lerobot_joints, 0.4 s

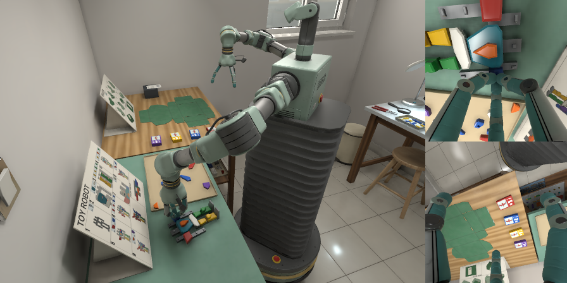R joints 102 29 -82 108 -119 124 128, 440 -104 310, 0 0 -100, 0 100 0, 142, tips 0 -82 147, 71 41 147, -71 41 147. L joints 59 101 -95 100 -107 62 74, 234 615 38, 1 0 -100, -3 100 0, 0, tips 0 8 147, 7 -3 147, -5 -3 147. Torso joints 395. Base. Camera -230 1049 748, 47 -70 -54, -83 -55 -1
{"right_j1.pos": 102.1, "right_j2.pos": 29.0, "right_j3.pos": -82.1, "right_j4.pos": 107.8, "right_j5.pos": -118.6, "right_j6.pos": 123.7, "right_j7.pos": 127.8, "right_grip.pos": 100, "right_thumb_x.pos": 0.0, "right_thumb_y.pos": -81.8, "right_thumb_z.pos": 146.7, "right_index_x.pos": 70.7, "right_index_y.pos": 40.8, "right_index_z.pos": 146.7, "right_middle_x.pos": -70.7, "right_middle_y.pos": 40.8, "right_middle_z.pos": 146.7, "left_j1.pos": 58.9, "left_j2.pos": 100.8, "left_j3.pos": -95.0, "left_j4.pos": 99.9, "left_j5.pos": -107.4, "left_j6.pos": 62.4, "left_j7.pos": 73.7, "left_grip.pos": 0, "left_thumb_x.pos": 0.0, "left_thumb_y.pos": 8.4, "left_thumb_z.pos": 146.8, "left_index_x.pos": 7.2, "left_index_y.pos": -2.9, "left_index_z.pos": 146.9, "left_middle_x.pos": -5.4, "left_middle_y.pos": -2.6, "left_middle_z.pos": 147.0, "t1.pos": 395.5, "forward.pos": 0.0, "left.pos": 0.0, "turn_left.pos": 0.0}

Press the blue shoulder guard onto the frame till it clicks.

{"right_j1.pos": 102.2, "right_j2.pos": 28.6, "right_j3.pos": -82.2, "right_j4.pos": 107.5, "right_j5.pos": -118.6, "right_j6.pos": 123.8, "right_j7.pos": 127.7, "right_grip.pos": 100, "right_thumb_x.pos": 0.0, "right_thumb_y.pos": -81.8, "right_thumb_z.pos": 146.7, "right_index_x.pos": 70.7, "right_index_y.pos": 40.8, "right_index_z.pos": 146.8, "right_middle_x.pos": -70.7, "right_middle_y.pos": 40.8, "right_middle_z.pos": 146.8, "left_j1.pos": 58.5, "left_j2.pos": 100.1, "left_j3.pos": -95.6, "left_j4.pos": 99.2, "left_j5.pos": -107.2, "left_j6.pos": 61.8, "left_j7.pos": 73.8, "left_grip.pos": 29, "left_thumb_x.pos": 0.0, "left_thumb_y.pos": -21.1, "left_thumb_z.pos": 125.6, "left_index_x.pos": -29.1, "left_index_y.pos": 16.4, "left_index_z.pos": 113.6, "left_middle_x.pos": 29.8, "left_middle_y.pos": 17.4, "left_middle_z.pos": 112.7, "t1.pos": 394.8, "forward.pos": 0.0, "left.pos": 0.0, "turn_left.pos": 0.0}
